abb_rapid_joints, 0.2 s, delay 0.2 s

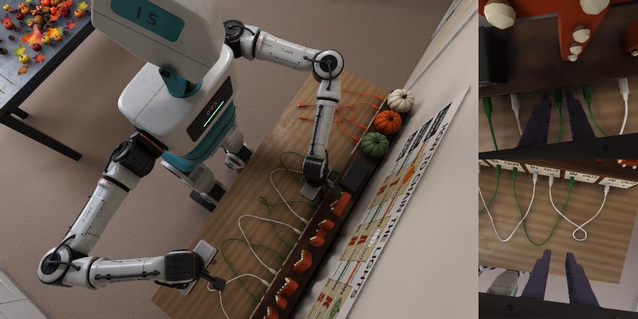R joints 128 80 -115 119 100 -95 39, 370 -371 231, 6 0 -100, 0 -100 0, 26. L joints 91 15 -113 84 78 -62 75, 542 51 38, 26 0 -97, 0 -100 0, 25. Torso joints 380. Base. Camera 493 -247 1123, -25 22 -94, 82 57 -9
T_ROB_R: MoveAbsJ [128.0,79.8,-114.5,119.3,100.1,-95.4,38.9], vmax, fine, tool0;
T_ROB_R: g_MoveTo 25.6;
T_ROB_L: MoveAbsJ [91.2,14.7,-113.4,84.2,77.9,-62.2,75.2], vmax, fine, tool0;
T_ROB_L: g_MoveTo 25.5;
Set_torso [380.1];
Set_base [0.0,0.0,0.0];

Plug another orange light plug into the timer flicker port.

T_ROB_R: MoveAbsJ [128.0,79.7,-114.5,119.4,100.1,-95.5,39.1], vmax, fine, tool0;
T_ROB_L: MoveAbsJ [94.5,18.6,-112.0,90.9,78.9,-64.1,73.1], vmax, fine, tool0;
Set_base [0.1,0.0,0.0];
